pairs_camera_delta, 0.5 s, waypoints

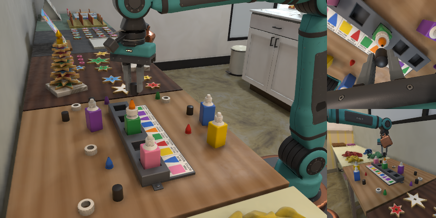R -81 -61 767, -2 89 45, -95 -15 26, 23. Base. Camera 454, 2 -90 -44

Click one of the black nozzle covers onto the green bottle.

position x=-8 y=+11 z=-4 rotation rx=-0.4 ry=-1.8 rz=-1.0 grip=-10 | base forward=+0 left=+0 turn_left=+0.0
